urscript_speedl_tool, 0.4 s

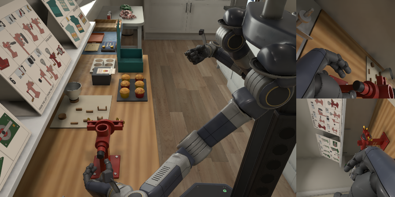R 221 396 1028, -10 -48 -87, -90 41 -12, 29, tips 15 16 124, 15 77 125, 7 43 74, -10 40 66, -21 39 60. L -142 611 549, -11 10 99, 89 -44 14, 33, tips 14 -23 124, 24 -71 125, 6 -70 125, -10 -40 66, -22 -39 60. Base. Camera 781, 1 54 84, 100 -2 0

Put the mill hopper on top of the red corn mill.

speedl(in_tool([0.000, 0.000, 0.000, 0.00, 0.00, 0.00]), a=5) # right
rq_move(178) # right
set_thumb([0.000, 0.000, 0.000]) # right
set_index([0.000, 0.000, 0.000]) # right
set_middle([0.000, 0.000, 0.000]) # right
set_ring([0.000, 0.000, 0.000]) # right
set_little([0.000, 0.000, 0.000]) # right
speedl(in_tool([0.093, -0.037, 0.031, 0.42, -0.58, 0.16]), a=5) # left
rq_move(194) # left
set_thumb([0.002, -0.010, 0.000]) # left
set_index([0.000, 0.012, 0.000]) # left
set_middle([0.000, 0.010, 0.000]) # left
set_ring([0.000, 0.000, 0.000]) # left
set_little([0.000, 0.000, 0.000]) # left
set_base([0.000, 0.000, 0.000])
